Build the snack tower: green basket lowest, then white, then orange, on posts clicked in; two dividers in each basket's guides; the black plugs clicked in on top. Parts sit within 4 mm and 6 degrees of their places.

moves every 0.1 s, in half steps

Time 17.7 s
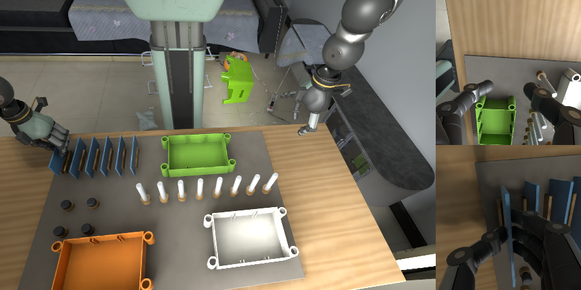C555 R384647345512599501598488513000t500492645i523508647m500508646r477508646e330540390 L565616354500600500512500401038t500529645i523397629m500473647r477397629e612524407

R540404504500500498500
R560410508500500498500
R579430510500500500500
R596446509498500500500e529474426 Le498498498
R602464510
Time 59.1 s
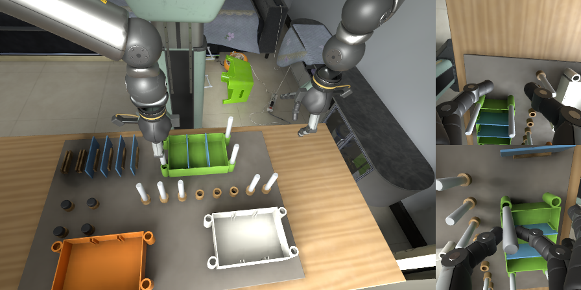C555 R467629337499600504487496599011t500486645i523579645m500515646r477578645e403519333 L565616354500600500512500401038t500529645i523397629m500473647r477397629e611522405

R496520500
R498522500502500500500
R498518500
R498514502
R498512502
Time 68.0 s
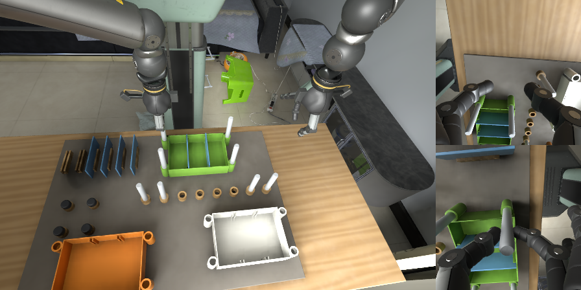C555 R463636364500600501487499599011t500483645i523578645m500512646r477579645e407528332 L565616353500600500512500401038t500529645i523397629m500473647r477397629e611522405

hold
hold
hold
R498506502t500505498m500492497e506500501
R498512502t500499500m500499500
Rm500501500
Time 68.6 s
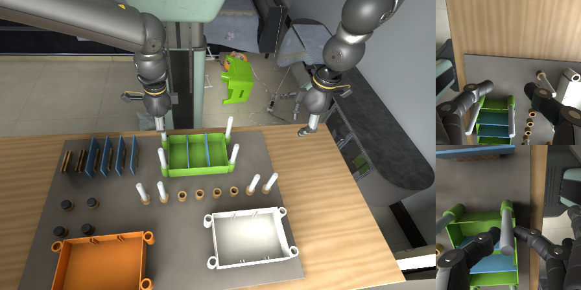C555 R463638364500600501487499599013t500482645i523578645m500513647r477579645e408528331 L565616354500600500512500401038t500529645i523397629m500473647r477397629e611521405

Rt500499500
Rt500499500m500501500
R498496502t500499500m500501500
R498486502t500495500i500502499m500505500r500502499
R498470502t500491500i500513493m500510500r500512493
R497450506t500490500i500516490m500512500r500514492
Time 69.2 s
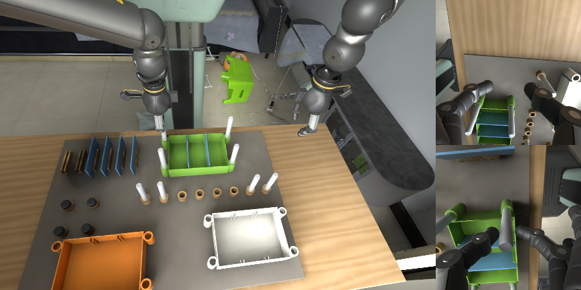C555 R463636364500600501487499599019t500479645i523579645m500516647r477579645e407526332 L565616353500600500512500401038t500529645i523397629m500473647r477397629e611522405

R499438512t500493500i500517489r500514492
R495458530t500497500i500512491r500512491
R492486541i500509493r500510492
R495508532r500505496
R497518512i500503497
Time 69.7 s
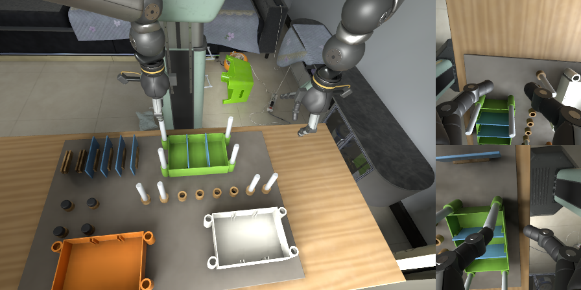C555 R462627371500600501487499599038t500472645i523601631m500527647r477597634e409521332 L565616354500600500512500401038t500529645i523397629m500473647r477397629e611522405

R498520502i500502498r500504496
R496522502r500504497
R496522502t500497501r500503497
R496522504t500496502
Rt500495503
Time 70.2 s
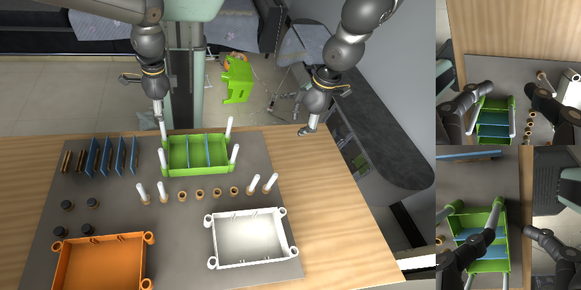C555 R462628370501600498487502599035t500475642i523602629m500527647r477602630e410522332 L565616354500600500512500401038t500529645i523397629m500473647r477397629e610521405

hold
R495516506t500494504 L492498499
R492492501t500493505e486488503 L468496501
R484466494t500493505 L440492500
R464448474t500498502 L410490499
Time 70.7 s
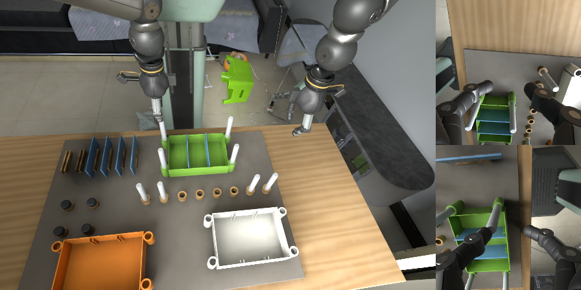C555 R461625370500600500487500599041t500469646i523602629m500527647r477603629e407518333 L559615353500600500512500401038t500529645i523397629m500473647r477397629e608520400

R444444460t500502499 L391490502
R430452451t500503498 L383490503
R429460447 L385492503e434476411
R427466445 L385496501e422478410
R427472445500502500500 L388496499e414484413
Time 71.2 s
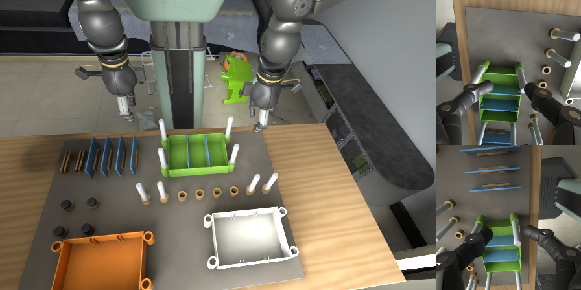C555 R443613356500600501487499599039t500471645i523602629m500527647r477603629e378510342 L528614353501600500512500401038t500529645i523397629m500473647r477397629e591513376

R427478443 L390498499e409490421
R425484443 L387500501e403496426
R429500445 L390504499e400502434
R436516452 L396510500e403508444
R457528468 L422518500498498502500e423514460
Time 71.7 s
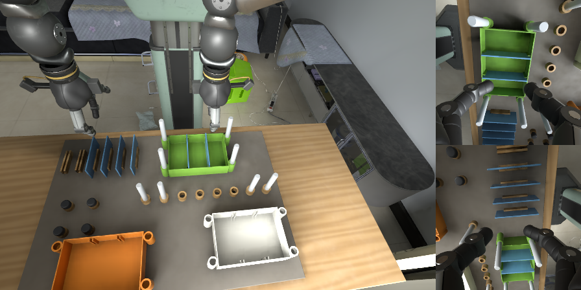C555 R424612340501600501488499599039t500471645i523602629m500527647r477603629e357513355 L498615352501600501512500401038t500529645i523397629m500473647r477397629e564512356

R481532484 L452522501
R498520498 L480514502
hold
hold
R502498502498500500500
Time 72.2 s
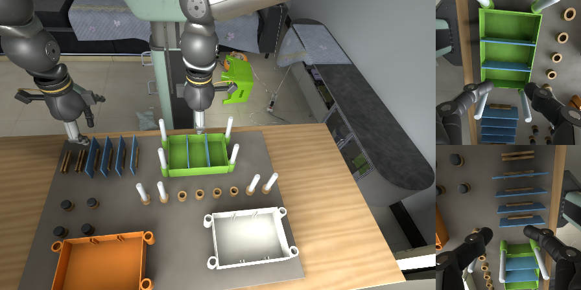C555 R421616338500600500488500599039t500471645i523602629m500527647r477603629e356516355 L491618352500600500513500401038t500529645i523397629m500473647r477397629e557515353

R500498502
R500498502 Lm500499500
Lt500511502m500488502
Lt500537500m500463501
Lt500559489i500500499m500439490r500500499
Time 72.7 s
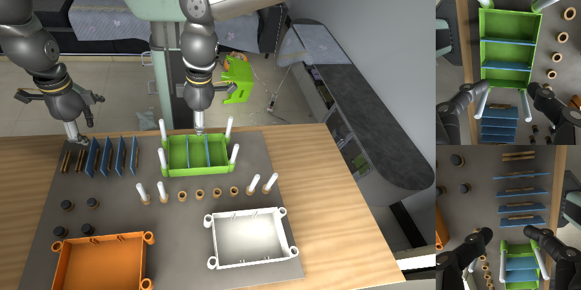C555 R421616338500600500488500599039t500471645i523602629m500527647r477603629e356516355 L491618352500600500513500401060t500539647i523397629m500461649r477397629e557515353

Lt500561480m500440482r500499498
Lt500544480i500500499m500460483r500500499
Lt500525485m500478486
Lt500512491
Lt500507494
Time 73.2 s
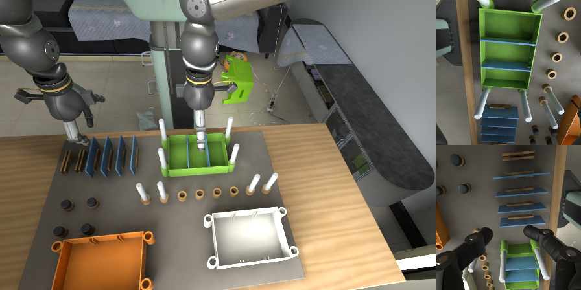C555 R421616338500600500488500599039t500471645i523602629m500527647r477603629e356516355 L491618352500600500513500401126t500597630i523398629m500401631r477398629e557515353

hold
L502500502t500501499i500501501m500501501r500501501
L511502485t500495504i500505503m500505503r500505503
L524506464t500491507i500509505m500509505r500509505
L538512441500502500500t500489509i500512507m500512507r500511507
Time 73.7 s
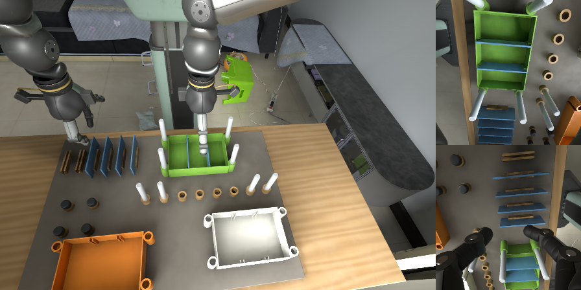C555 R421616338500600500488500599039t500471645i523602629m500527647r477603629e356516355 L493618348500600500513500401126t500598629i523403632m500403632r477403632e560515353

L547516426t500500501i500500501m500500501r500500501
L552518417t500497502i500501501m500501501r500501501
L550518416t500500501i500502502m500503502r500502501e518506506
L552520417t500495504i500503501m500503501r500503501
L550520416i500503501m500503501r500503501
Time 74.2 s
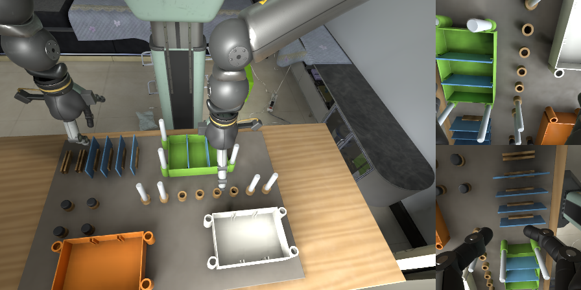C555 R421616338500600500488500599039t500471645i523602629m500527647r477603629e356516355 L507624326500600500512500401126t500594633i523408636m500409636r477408635e565518355

L552522417t500496503i500502501m500503502r500503502
L550524416i500502501m500501500r500502501
L550526418t500495503i500504502m500502501r500503502
L548528420498502500500t500499500i500502501m500501501
L550534420i500502501
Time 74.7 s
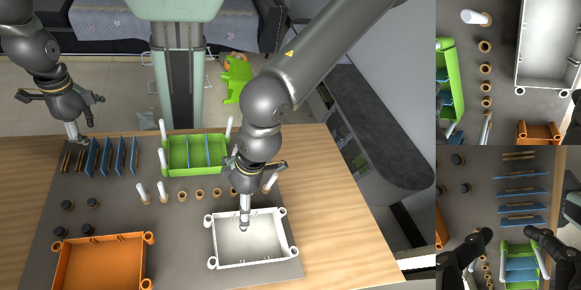C555 R421616338500600500488500599039t500471645i523602629m500527647r477603629e356516355 L520631303500600501512501401126t500588637i523412637m500412637r477412637e563524353

L548538420e458532480
L543546426i500500501e448548479
L538552435e452568481
L528550459
L514540481
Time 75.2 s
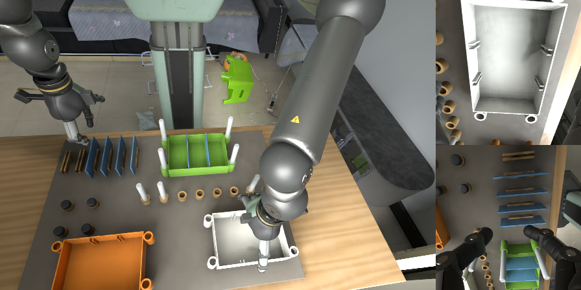C555 R421616338500600500488500599039t500471645i523602629m500527647r477603629e356515355 L531644284500600501511501401126t500589636i523412638m500412638r477412638e552537348

L507524495
L502508500
hold
hold
L499502510t500501499i500502501m500501500
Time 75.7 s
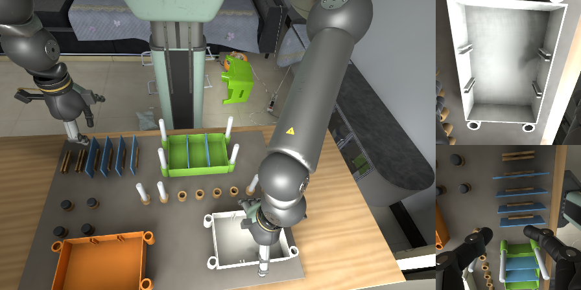C555 R421616338500600500488500599039t500471645i523602629m500527647r477603629e356515355 L532647283500600500511500401126t500589636i523412638m500412638r477412638e550540348

L499506514500498500500t500498502i500506504m500505503r500504503
L501518510i500506504
L501530506i500505503r500504503
L502536504t500495503i500506503m500503502r500504503
L502536502t500495503i500505503m500503502r500505503e482542500
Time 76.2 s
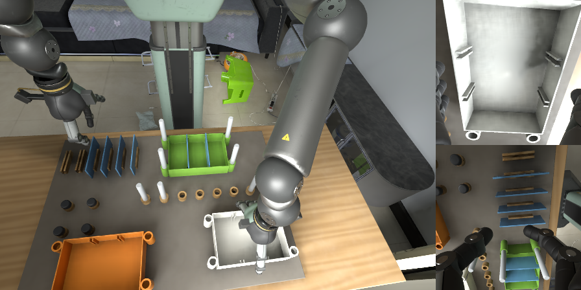C555 R421616338500600500488500599039t500471645i523602629m500527647r477603629e356515355 L532652284500600500512500401126t500588638i523418642m500417641r477416641e549544348

L500530502t500495503m500503502r500505503e482540500
L502518504i500503502m500503502r500505503
L502506502t500497502i500499499m500503502r500504502
Lt500497502m500503502r500499499
Lt500497502m500500501r500499499
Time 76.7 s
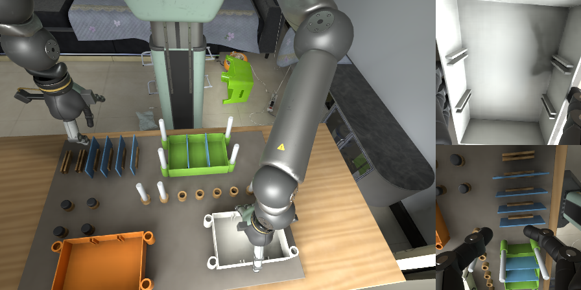C555 R421616338500600500488500599039t500471645i523602629m500527647r477603629e356516355 L532658285500600500512500401126t500582641i523420643m500420643r477420643e548549348

Lt500496502m500498499
Lt500496503i500499500r500499500
L502496504r500499500
L502490504t500497501i500502501m500505502r500502501
L500480504t500484506i500509504m500511505r500509504
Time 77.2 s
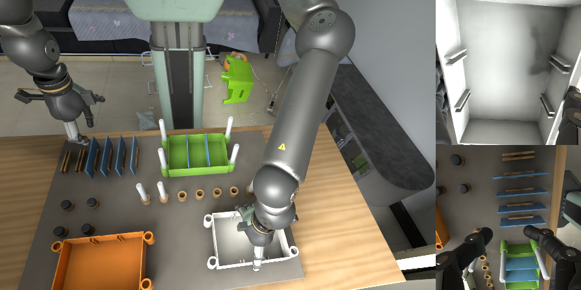C555 R421616338500600500488500599039t500471645i523602629m500527647r477603629e356516355 L532658284500600500512500401126t500579643i523418642m500419642r477418642e548548348

L499458506t500472508i500515506m500517507r500515506
L497436510t500470507i500516505m500518506r500516505
L494414516t500469507i500516505m500518506r500516505
L488398525m500518506
L480400540
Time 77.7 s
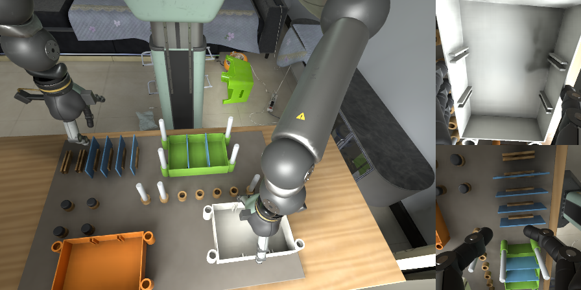C555 R421616338500600500488500599039t500471645i523602629m500527647r477603629e356516355 L530640287500600499512499401126t500575645i523422644m500422644r477422644e557535350

L473406552e531434515
L466418563e527438517
L461428573
L454442580
L451450588
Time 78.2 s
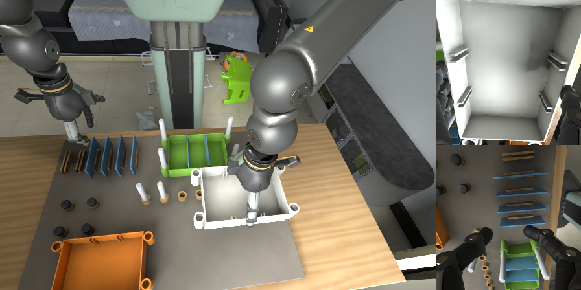C555 R421616338500600500488500599039t500471645i523602629m500527647r477603629e356515355 L520619304500600499512499401126t500575645i523422644m500422644r477422644e567520356

L449460592e507470511
L447468591e495456510
L447474593e487456507
L447478595e484474500
L447484595e484488496
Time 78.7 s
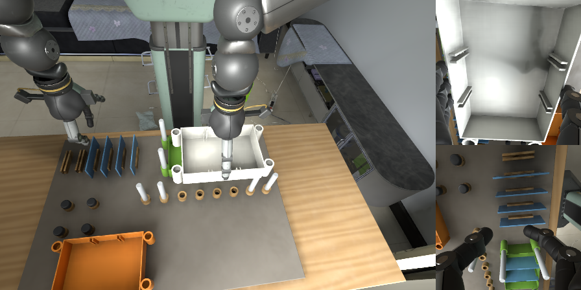C555 R421616338500600500488500599039t500471645i523602629m500527647r477603629e356516355 L505610329501600499512499401126t500575645i523422644m500422644r477422644e567511358

L447492595e477492492
L447502593
L452512586
L468526561
L483530532
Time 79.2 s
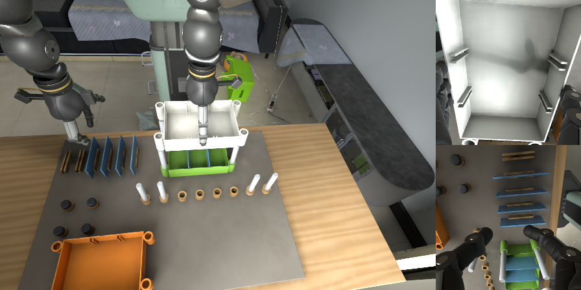C555 R421616338500600500488500599039t500471645i523602629m500527647r477603629e356516355 L492613351501600499512499401126t500575645i523422644m500422644r477422644e559512354

L495520514
hold
hold
hold
L500506500
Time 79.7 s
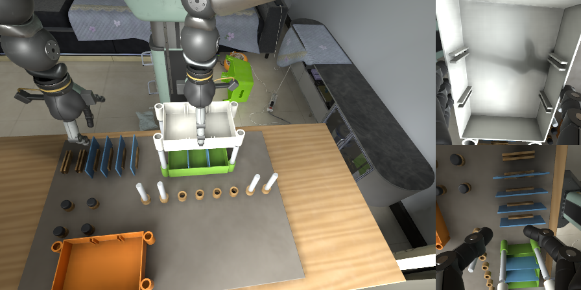C555 R421616338500600500488500599039t500471645i523602629m500527647r477603629e356516355 L492616353500600500512500401126t500575645i523422644m500422644r477422644e558514353

L500514498i500516506m500516506r500516506
L502514500
L502512502
L502510502
L502510502
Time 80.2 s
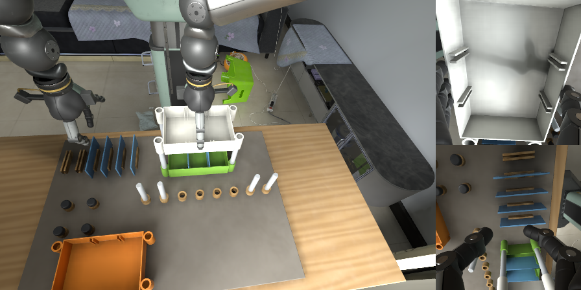C555 R421616338500600500488500599039t500471645i523602629m500527647r477603629e356516355 L491619352500600500512500401126t500575645i523422644m500422644r477422644e557516352

hold
hold
hold
L502506502
L502512502
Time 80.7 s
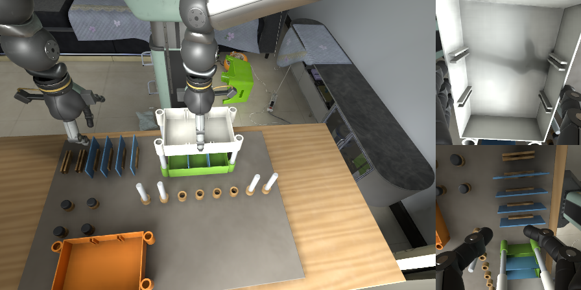C555 R421616338500600500488500599039t500471645i523602629m500527647r477603629e356516355 L492621352500600500512500401126t500575645i523422644m500422644r477422644e557518352

L502512502
L500508502
L500504502
hold
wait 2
Rt500494502i500496503m500507502r500496503
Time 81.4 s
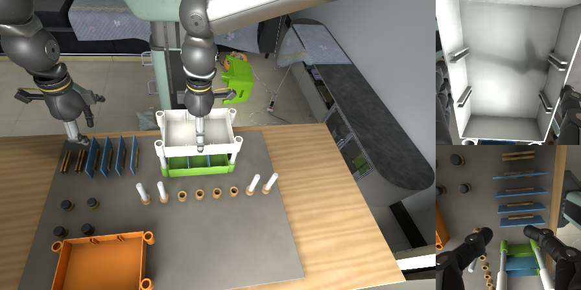C555 R421616338500600500488500599039t500471645i523602629m500527647r477603629e356516355 L491623352500600500512500401126t500575645i523422644m500422644r477422644e557519352

Rt500478505i500488510m500519504r500487510
Rt500463502i500478514m500535502r500478514
Rt500463499i500476514m500536499r500476514
Rt500470496i500482510
Rt500482496m500517497r500490505
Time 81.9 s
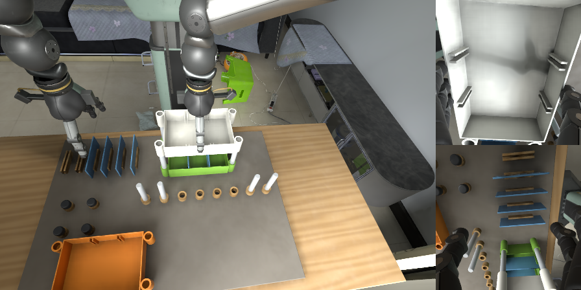C555 R421616338500600500488500599114t500434648i523578645m500566649r477578645e356516355 L491623352500600500512500401126t500575645i523422644m500422644r477422644e557519352

Ri500496502m500508498r500496502
hold
R500500502500502500500t500500499i500497500m500499499r500497500 L502504502t500478506i500513505m500512504r500513505
R493508505502516500500t500504499i500495500m500496499r500494500 L502502502t500493503i500504502m500504502r500504502
R487518511502530500500t500508499i500492500m500492499r500491500 L502498504t500501500i500499500m500499500r500499500
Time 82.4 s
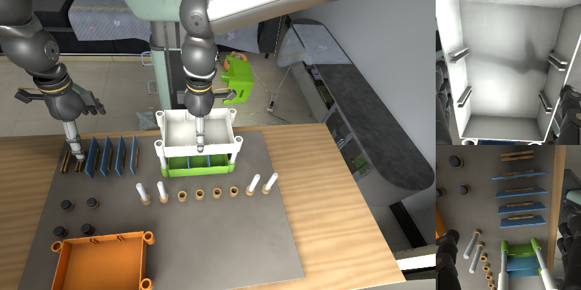C555 R421617338500600500493500600126t500427646i523572647m500571647r477571647e355516355 L492623352500600500512500401126t500575645i523421644m500421644r477421644e557519352

R485522513502536500500t500509500i500490500m500491500r500490500
R483522512502538500500t500510500i500489500m500490500r500490500e489510507 L500498502i500499499m500499499r500499499
R483522512502538500500t500508500i500489500m500490500r500490500e489512507 Lt500500499
R485522513502538500500t500507500i500490500m500489500r500489500 L502496502t500502499i500497498m500497498r500497498
R485524515504538500500t500506500i500489500m500488500r500489500 L502492502t500509494i500493495m500494495r500493495
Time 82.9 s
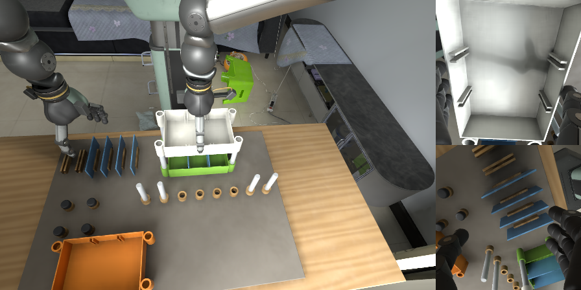C555 R416624341501600503528497596099t500440646i523556647m500556647r477556647e351521358 L491623352500600500512500401126t500577644i523419643m500419643r477419643e557519352

R485524513504538498500t500506499i500489499m500488500r500488500 L504482502t500513492i500490493m500492494r500491493
R485524513502538498500t500507499i500489499m500488500r500488500 L512462503t500510493i500493495r500493495
R487522513502536498500t500508499i500490500m500488500r500488500 L524444504i500497498m500497498r500497498e524458522
R487524513502538498500t500509500i500489500m500488500r500488500 L556448503
R487524511502538500500t500510500i500489500m500488500r500488500 L588462505i500502501r500501501
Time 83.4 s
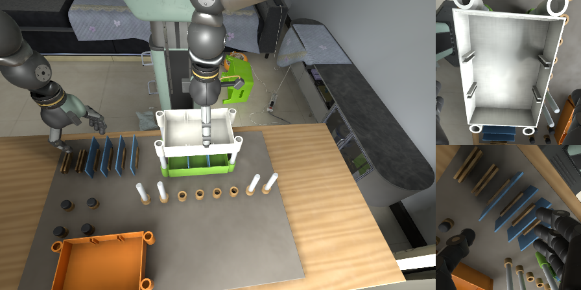C555 R411631344504600505560494580072t500449645i523540647m500539647r477538647e346527362 L497613352500600499512499401126t500588637i523411637m500412638r477411637e564511357

R489524511502538500500t500510500i500488500m500488500r500488500e482530516 L604478504t500501500
R491524509500536498500t500510500i500488500m500488500r500488500 L606486504i500501501
R487526511500538498500t500510500i500488500m500488500r500488500 L606490504
R485526511502538498500t500511500i500488500m500493500r500495500 L606494506e581508574
R487528509502538496500t500512500i500495500m500495500r500495500 L606498504e577510580
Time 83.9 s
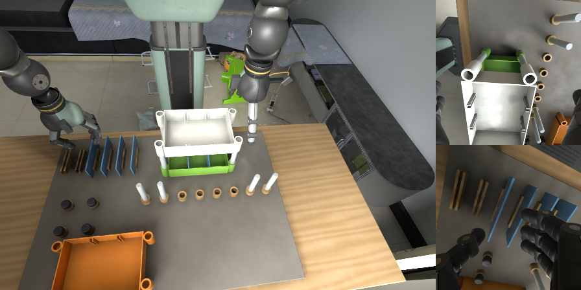C555 R408638346507600505584491553042t500462645i523523647m500522647r477522647e341533367 L526609353500600500512500401126t500590636i523412638m500412638r477412638e591511376

R491526507500536496500t500512500i500495500m500496500r500496500 L604498504e567518579
R491528507500538498500t500512500 L606500504e562520582
R493528507500538498500t500506500i500499500m500499500r500499500e490524517 L606506504
R493528507500536498500t500504499i500497499m500497499r500497499e488528519 L602514504
R495526506500532498500t500502500i500499500m500499500r500499500 L594520503
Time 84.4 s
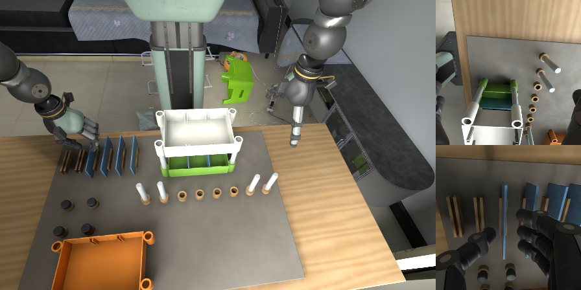C555 R406646347511599502597488521026t500475645i523518646m500518647r477519647e338539373 L554610354500600500512500401126t500589636i523412638m500412638r477412638e607518399

R498516502500520498500t500505500 L568524503
Rt500503499m500499500r500499500 L538528504
Rt500507498i500497499m500497499r500497499 L516516502
Rt500502500i500501500m500501500r500501500
Ri500501500m500501500r500501500 L500498502
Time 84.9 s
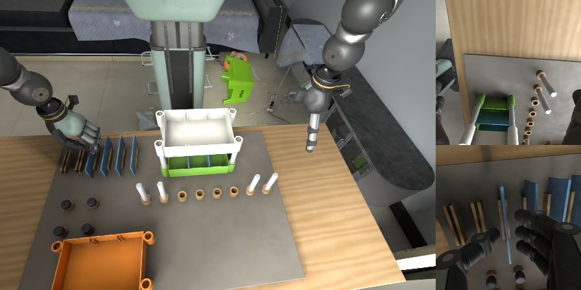C555 R405648347512599502599487512018t500481644i523517646m500516646r477516646e338540373 L565615354500600500512500401126t500589636i523412638m500412638r477412638e611522406

hold
hold
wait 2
R502498502
hold
hold
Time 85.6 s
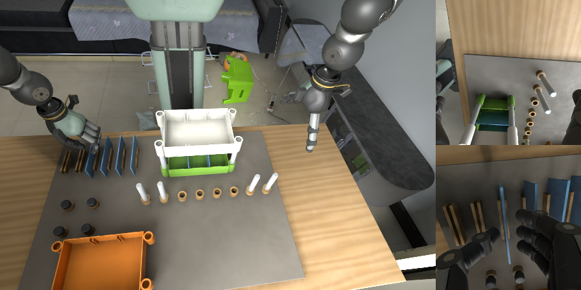C555 R406648347512599502598487512020t500480645i523518646m500518646r477518646e338540373 L565615354500600500512500401126t500589636i523412638m500412638r477412638e611522406

hold
R500518502t500503500i500497500m500497500r500497500
R502538502t500505500i500496500m500496500r500495500
R502542502i500496500m500496500
R500534500t500505500i500496500m500496500r500495500
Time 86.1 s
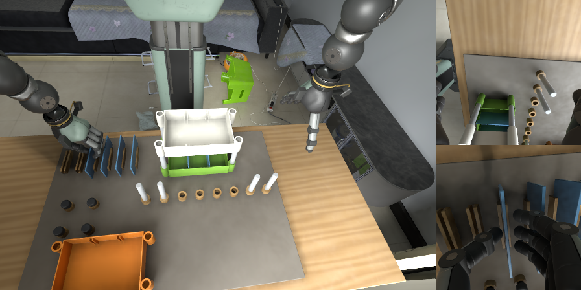C555 R406655347512599502599488512013t500484645i523514646m500514646r477514646e339543371 L565615354500600500512500401126t500589636i523412638m500412638r477412638e611522406

R500522502498498500500t500505500i500496500m500496500r500495500
R500512502t500505500i500496500m500496500r500495500
Rt500505500i500496500m500495500r500495500
Rt500505500i500496500m500495500r500495500
Rt500503500i500496500m500495500r500495500
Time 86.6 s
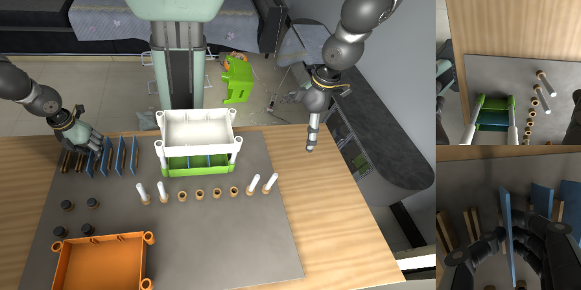C555 R406658347512599501598488513002t500489645i523509646m500508647r477508647e340544370 L565615354500600500512500401126t500589636i523412638m500412638r477412638e611522406

Rt500499500i500495500m500498500r500500499
Rt500502499i500498500m500499500r500498499
R500498502t500508496i500498499m500497498r500496498
R500492502t500515493i500496497m500494497r500492497
R500482502t500519491i500493496m500491496r500490496
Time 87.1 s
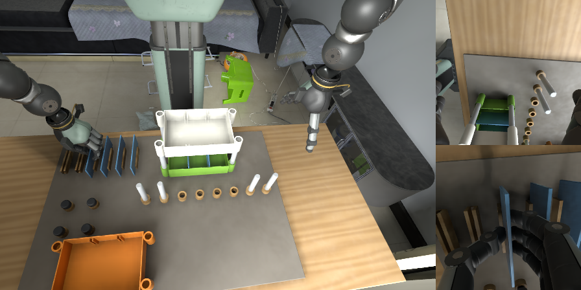C555 R406657347512599501598488513000t500490645i523508646m500507646r477507646e340544371 L565615354500600500512500401126t500589636i523412638m500412638r477412638e611522406

R500470502
R500460502t500517492
R504436500t500516492i500492497
R510414501e493462505
R522404498e500462496
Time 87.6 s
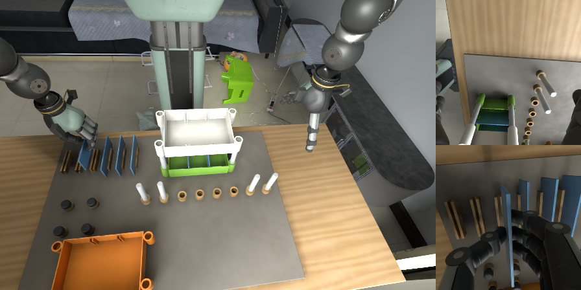C555 R407643347513599501598487513000t500491645i523508646m500507646r477507646e337538374 L565615354500600500512500401126t500589636i523412638m500412638r477412638e611522406

R537402496498500500500e509466487
R551412495e521466466
R565418492e537460445
R579432490500500500500e557458429
R590446489e570462422
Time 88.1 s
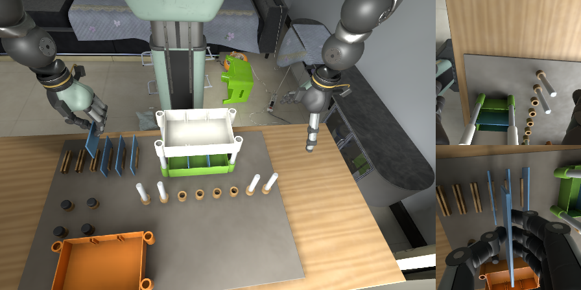C555 R424619345513599499598487513000t500491645i523508646m500507646r477507646e345528364 L565616354500600500512500401126t500589636i523412638m500412638r477412638e611522406

R595454489498500500500e578464423 L500500502
R599460492e581466428
R599464498498500498500e589470436
R598464501e590468444
R600462506498500498500
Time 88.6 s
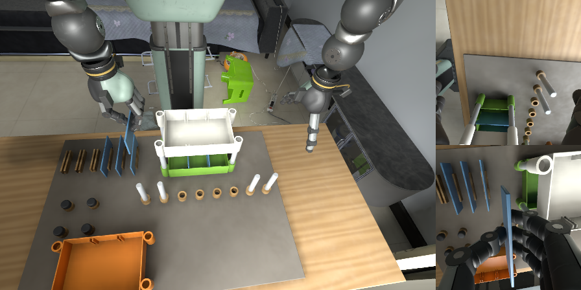C555 R451609343514599498598487513000t500491645i523508646m500507646r477507646e368519345 L565616354500600500512500401126t500589636i523412638m500412638r477412638e611522406

R597464511498500498500
R597464519e598470467
R596464525498500498500e602448480
R594464529496500498500e601446490
R591468533e599464494
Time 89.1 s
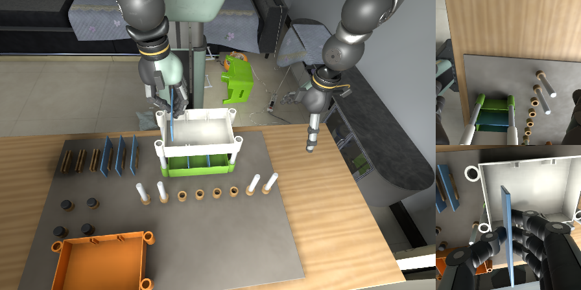C555 R478599349514599496598486513000t500491645i523508646m500507646r477506646e396507337 L565616354500600500512500401126t500589636i523412638m500412638r477412638e611522406

R593476537498500498500e601480496
R591488537
R583516534498500498500
R566542526
R536548518
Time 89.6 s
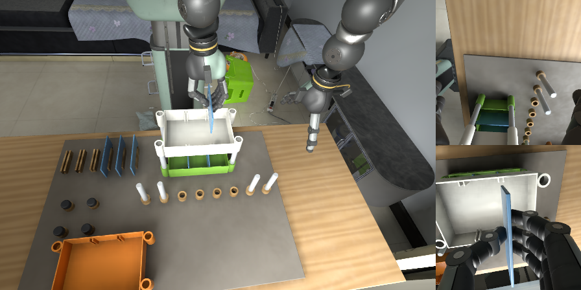C555 R501603358515599496598486513000t500491645i523508646m500507646r477506646e423507337 L565616354500600500512500401126t500589636i523412638m500412638r477412638e611522405

R511538507498500498500
R498520502
hold
hold
hold
